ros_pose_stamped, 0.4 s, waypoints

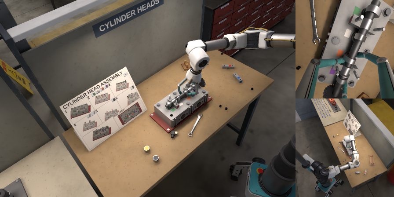R 618 -112 944, 18 -7 -98, 79 -59 18, 65, tips 0 -5 197, 32 22 202, -64 37 199. Base. Camera 398 783 1952, 32 -58 -75, -92 -38 -10
pose: {position: {x: 0.6181, y: -0.1123, z: 0.9437}, orientation: {x: 0.889, y: 0.447, z: 0.063, w: 0.071}}
gripper: {position: 0.0653}
thumb: {thumb_x: 0.0000, thumb_y: -0.0046, thumb_z: 0.1969}
index: {index_x: 0.0320, index_y: 0.0218, index_z: 0.2024}
middle: {middle_x: -0.0640, middle_y: 0.0370, middle_z: 0.1990}
base: {forward: 0.0000, left: 0.0000, turn_left: 0.000}

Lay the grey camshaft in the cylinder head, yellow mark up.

pose: {position: {x: 0.6166, y: -0.1118, z: 0.9384}, orientation: {x: 0.892, y: 0.442, z: 0.060, w: 0.069}}
gripper: {position: 0.0933}
thumb: {thumb_x: 0.0000, thumb_y: -0.0220, thumb_z: 0.2003}
index: {index_x: 0.0415, index_y: 0.0254, index_z: 0.2010}
middle: {middle_x: -0.0746, middle_y: 0.0429, middle_z: 0.1991}
base: {forward: -0.0002, left: -0.0001, turn_left: 0.000}
